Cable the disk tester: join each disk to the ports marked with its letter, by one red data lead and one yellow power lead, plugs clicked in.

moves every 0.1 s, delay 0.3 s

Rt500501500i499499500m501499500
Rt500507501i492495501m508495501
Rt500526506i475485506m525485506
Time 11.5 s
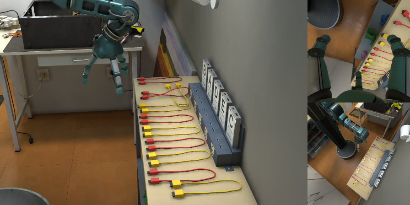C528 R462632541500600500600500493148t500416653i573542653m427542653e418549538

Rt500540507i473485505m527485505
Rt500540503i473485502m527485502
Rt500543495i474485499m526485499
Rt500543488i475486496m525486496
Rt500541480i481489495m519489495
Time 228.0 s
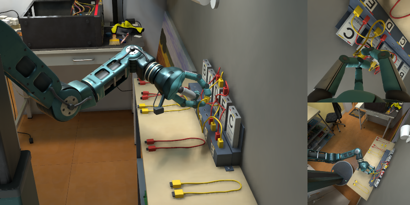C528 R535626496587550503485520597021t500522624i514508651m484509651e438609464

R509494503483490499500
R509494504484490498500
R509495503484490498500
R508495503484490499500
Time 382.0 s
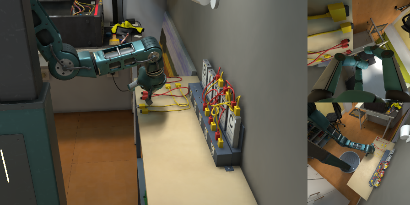C528 R486650564459566563427435521024t500515620i522513652m481511653e432603513

R507506489489485495500
R508505488489484496500
R509504488489484496500
R510504487489484497500
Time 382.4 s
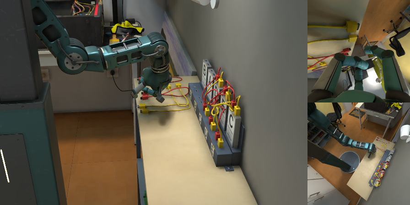C528 R488653559452578541418443512025t500515619i522513652m481511653e437600516

R511504487489484497500
R512504487490484497500
R510507489492487498500
R507509492494491499500
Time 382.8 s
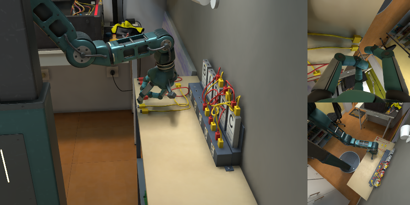C528 R491656553449584517414448501024t500515620i522513652m481511653e443596520

R503507496
hold
hold
hold
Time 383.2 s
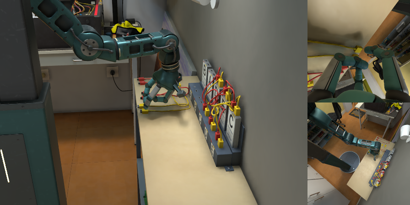C528 R495659548449586499414450492025t500515619i522513652m481511653e448592523

Rm497502500
hold
hold
hold
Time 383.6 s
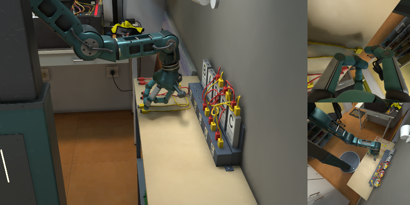C528 R495659548450586499414450492025t500515620i522513652m481511653e448592523

hold
hold
hold
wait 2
R501506501498500499500
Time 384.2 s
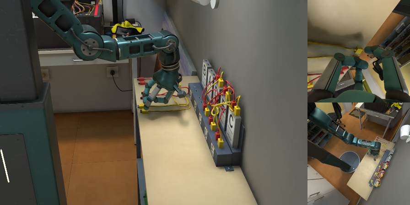C528 R495659548450586499414450492027t500515620i522513652m478512653e448592523

R501512502497501499500
R501513502
R500510500499500499500
R500507500
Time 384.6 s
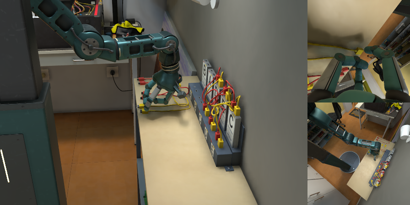C528 R495661548450587498414450493027t500515619i522513652m478512653e448591523

R500504500
hold
hold
R500500500
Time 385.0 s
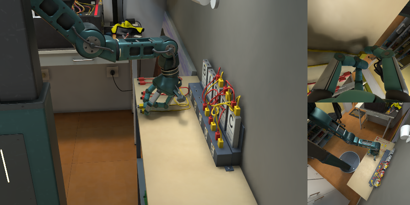C528 R495665548451587496413451494027t500515620i522513652m478512653e449591524

Ri491495500m509495500
Ri480488491m521488490
R500500500i479488489m522487488
Ri478487486m522487486
Ri478487486m522487486
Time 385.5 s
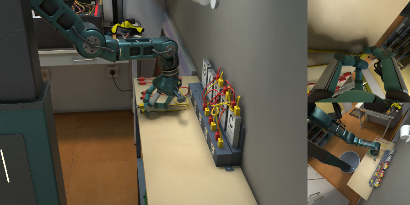C528 R495665548451587497413451494021t500515619i518510652m482510653e449590524

hold
hold
hold
hold
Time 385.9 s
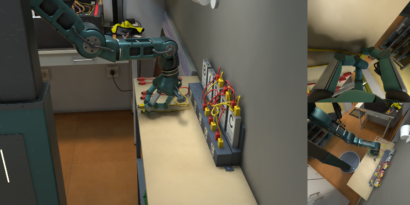C528 R495665548451587496413451494017t500515619i515509651m485509652e449590524

hold
R500496500
R500491500500500499500
R499481500501500494500
R498473500501500489500
R497466500501500485500
R497463500501500482500
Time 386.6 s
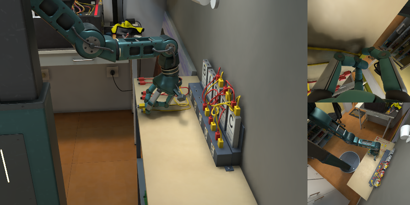C528 R496663548452587497413451494017t500515620i515509651m485509652e448591524

R497462500501500482500
R497462499501500482500
R498462500502499482500
R498462500502499482500
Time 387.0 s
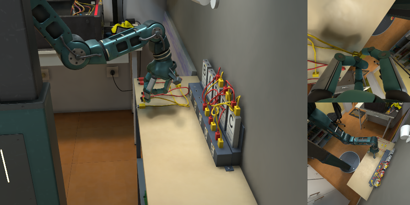C528 R496650548471596498405471493017t500515619i515509651m485509652e436599521

R498462500501500482500
R497464500501500482500
R498464501502500482500
R498464500502500482500
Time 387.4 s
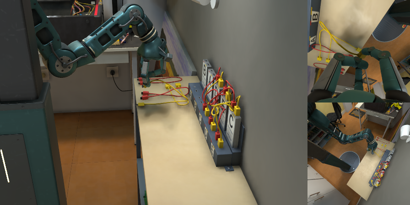C528 R495634548498600501400498492017t500515620i515509651m485509652e427604518

R498464500501500481500
R498465500501500481500
R499465501502500482500
R500465501502500482500
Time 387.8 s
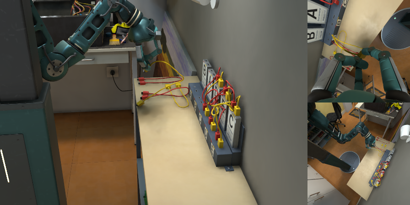C528 R495618549525597503403525493017t500515619i515509651m485509652e420606517

R501465501501500481500
R501466501501500481500
R502468501502499482500
R504471501502500482500
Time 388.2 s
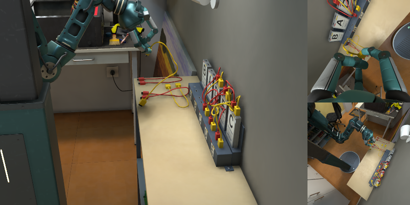C528 R496603549550587504414550494017t500515620i515509651m485509652e414608516

R506478502502500481500
R507485503501500481500
R506491502501500484500
R503494501501500488500
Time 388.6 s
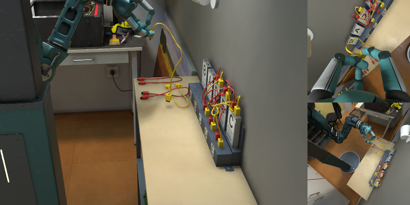C528 R497589549571570506430571494017t500515619i515509651m485509652e410608514

R501498501501499493500
hold
hold
hold
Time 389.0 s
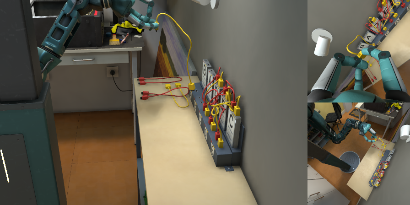C528 R500583550585552507448586496017t500515620i515509651m485509652e405609509

hold
hold
hold
hold
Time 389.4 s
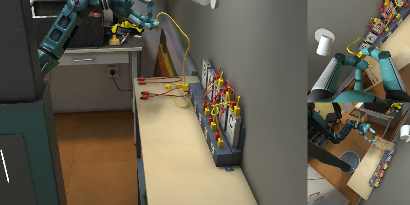C528 R500583550586550508451587495017t500515619i515509651m485509652e404610508

hold
hold
hold
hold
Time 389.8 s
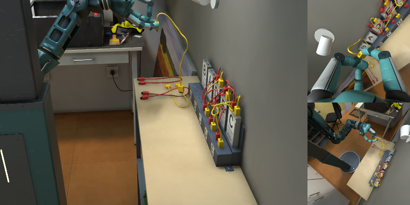C528 R500583550586550508450587495017t500515620i515509651m485509652e404610508

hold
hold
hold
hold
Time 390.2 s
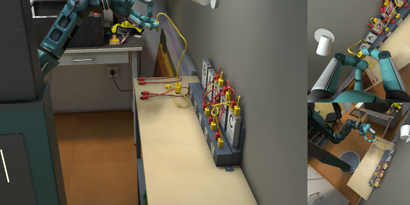C528 R500583550586550508450587495017t500515619i515509651m485509652e404610508

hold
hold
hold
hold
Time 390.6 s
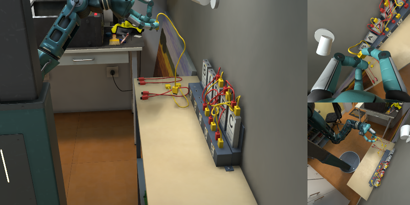C528 R500583550586550508450587495017t500515620i515509651m485509652e404610508

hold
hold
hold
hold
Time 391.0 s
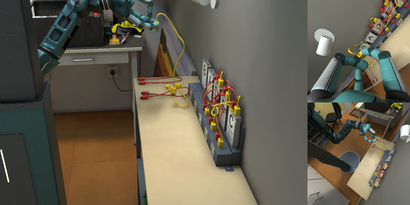C528 R500583550586550508450587495017t500515619i515509651m485509652e404610508

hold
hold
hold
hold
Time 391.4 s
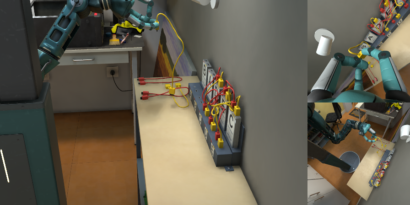C528 R500583550586550508450587495017t500515620i515509651m485509652e404610508

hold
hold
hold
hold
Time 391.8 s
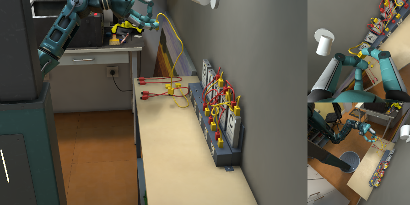C528 R500583550586550508450587495017t500515619i515509651m485509652e404610508

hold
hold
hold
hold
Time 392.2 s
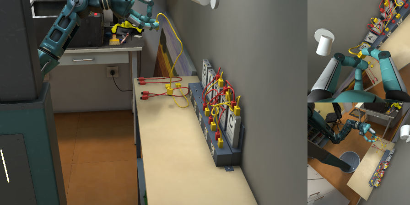C528 R500583550586550508450587495017t500515620i515509651m485509652e404610508

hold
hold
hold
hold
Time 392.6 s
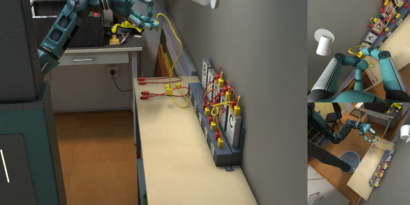C528 R500583550586550508450587495017t500515619i515509651m485509652e404610508

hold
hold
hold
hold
